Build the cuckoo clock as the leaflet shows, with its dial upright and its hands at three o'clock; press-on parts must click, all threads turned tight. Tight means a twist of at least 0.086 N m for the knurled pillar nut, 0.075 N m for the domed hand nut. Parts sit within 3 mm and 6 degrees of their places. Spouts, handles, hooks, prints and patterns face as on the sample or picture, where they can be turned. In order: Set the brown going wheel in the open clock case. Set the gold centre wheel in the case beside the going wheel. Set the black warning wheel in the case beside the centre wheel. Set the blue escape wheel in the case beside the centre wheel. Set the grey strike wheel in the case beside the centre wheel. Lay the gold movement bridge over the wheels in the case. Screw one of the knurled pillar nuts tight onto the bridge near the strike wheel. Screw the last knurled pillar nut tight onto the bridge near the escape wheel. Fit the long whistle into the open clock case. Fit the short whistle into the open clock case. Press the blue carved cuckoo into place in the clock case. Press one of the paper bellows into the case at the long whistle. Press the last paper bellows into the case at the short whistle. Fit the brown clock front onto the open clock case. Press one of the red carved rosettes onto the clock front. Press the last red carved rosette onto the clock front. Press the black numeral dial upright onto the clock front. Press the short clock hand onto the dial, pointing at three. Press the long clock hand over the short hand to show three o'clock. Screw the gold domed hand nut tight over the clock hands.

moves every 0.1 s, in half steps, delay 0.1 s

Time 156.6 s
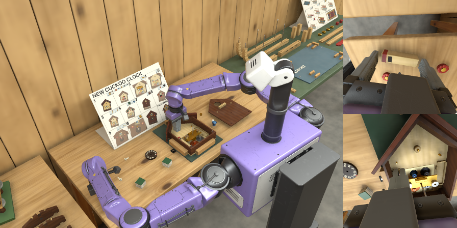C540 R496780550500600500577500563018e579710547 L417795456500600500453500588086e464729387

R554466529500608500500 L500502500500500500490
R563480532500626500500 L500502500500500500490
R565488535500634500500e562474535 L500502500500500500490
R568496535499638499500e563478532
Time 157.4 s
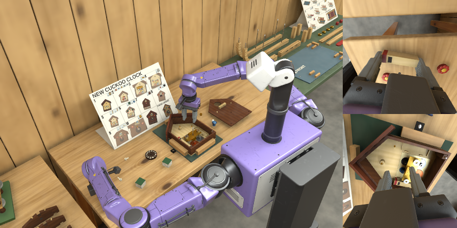C540 R513773558500600500587500452042e595702556 L417795456500600500453500588077e464729387

R568522535500640500500
R570524534501642499500
R570524534499642499500
R568524535499642499500
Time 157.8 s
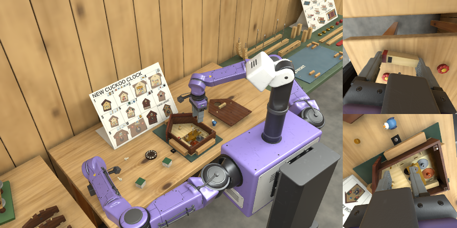C540 R523776564500600500533500406042e605702560 L417795456500600500453500588077e464729387

R568524535499640499500
R568524535501640499500
R567524533501634499500
R563522532501624499500
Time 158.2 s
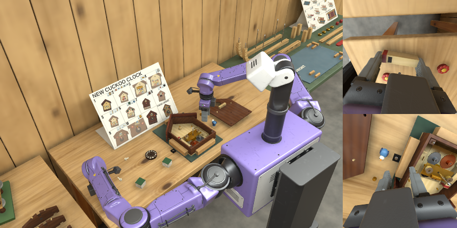C540 R534779569500600500461500408042e615703563 L417795456500600500453500588077e464729387

R558522530500592500500
R551518526500558500500
R536514518
R521508511
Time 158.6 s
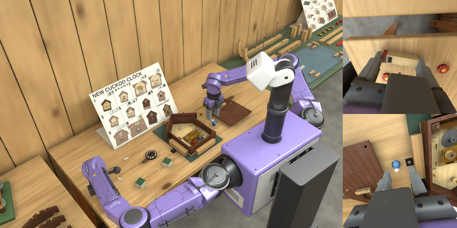C540 R543783574500600500419500442042e623704564 L417795456500600500453500588077e464729387

hold
hold
hold
R496512498499498499493
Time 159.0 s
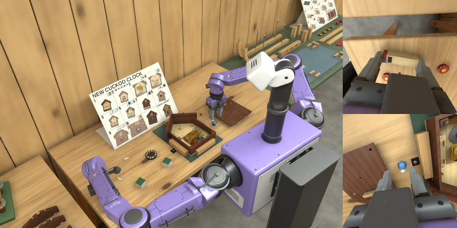C540 R546784575500600500416500446042e625705565 L417795456500600500453500588077e464729387

R492528497499496499500
R490546495
R493556496
R496556498
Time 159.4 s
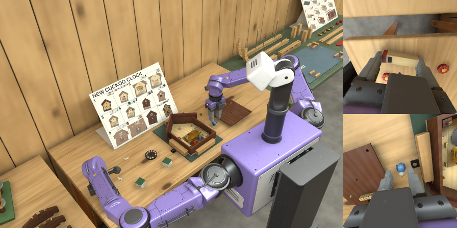C540 R545788574501600500417500444035e624706565 L417795456500600500453500588077e464729387

R500550500
R500536500 L500502500
R500522500
hold
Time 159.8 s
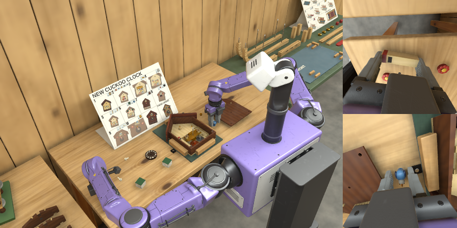C540 R544795574501600500417500444035e622710566 L417795456500600500453500588077e464729387

hold
R500502500
R500502500500498500465
hold
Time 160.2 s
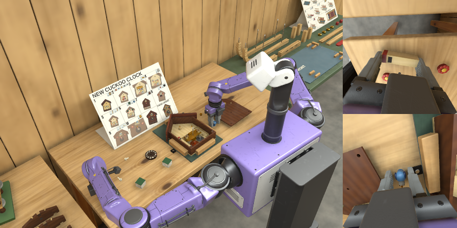C540 R544796574501600500417500444034e622710566 L417795456500600500453500588077e464729387

hold
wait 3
R500480503 L500480500
R501460507 L500456500
R506440530500498500500 L504434504500504500500
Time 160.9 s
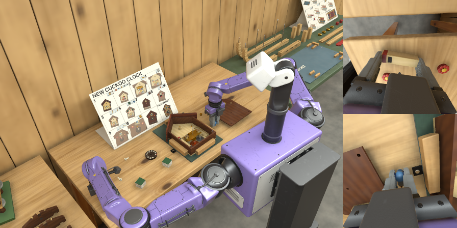C540 R544796574501600500418500443018e622710566 L418795456500600500453500588077e464729387

R515430557500496500500 L512424510500510500500
R522428589500492500500 L533430529500526500500
R529430613499490501500 L553440551500544500500
R531434627500488500500 L577454576500564500500
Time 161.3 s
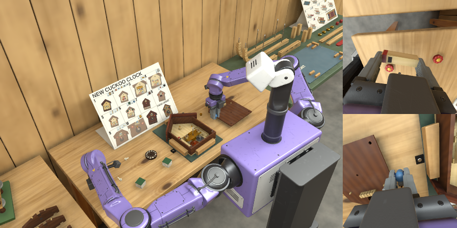C540 R546786581500600500419500442018e624707565 L419785457500600500457500590077e465729386

R532436634500488500500 L593464591500578500500
R531440630500488500500 L604472600500586500500
R531444621500490500500 L610476603499590499500
R525454600500492500500 L611478602499592499500
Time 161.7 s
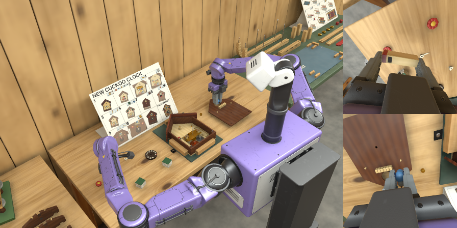C540 R551776600500600499422500437018e624705565 L431778469500600500491500600077e462726391

R519466576 L612478603499592499500
R511478547 L612478603500592500500
L611478604501592499500
L611476604501592499500e478466600
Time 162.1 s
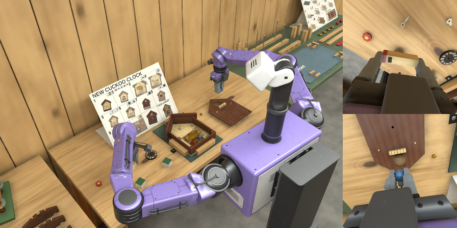C540 R554770613500600499424500434018e621705564 L448775485500600499538501592077e458721402

L611476604501592499500e482470607
L611478604501592499500e488476613
L611478604501592499500
L612478606501592499500
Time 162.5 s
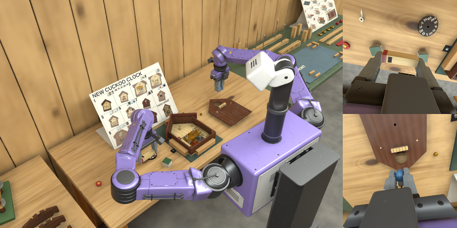C540 R554770615501600499425500434018e620705564 L464772500500600499577501564077e454716417

L614478604501592499500e511480629
L612476606500592500500e520482629
L611478604500592500500e527492628
L611478604501592499500e537498630
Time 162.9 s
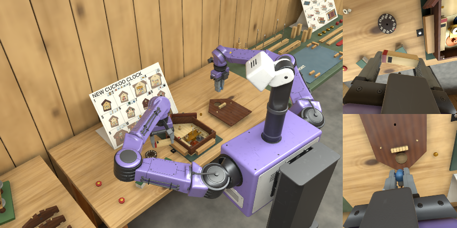C540 R554770615501600499425500434018e620705564 L481768516500600499598500521077e456712437

L611478604501592499500e546502629
L612478606501592499500e555506626
L612478606501592499500e566510627
L612478606503592500500e575512621
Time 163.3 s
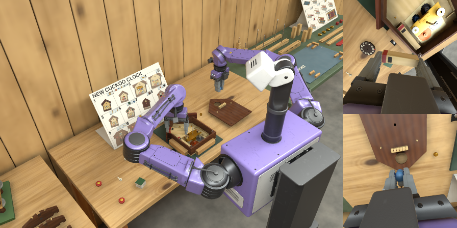C540 R554770615501600499425500434018e620705564 L498765532500600499596500473077e462712456

L610480606503588500500e585516618
L604486600503570500500e590512605
L596496591503548500500e590514594
L575512572e575516572
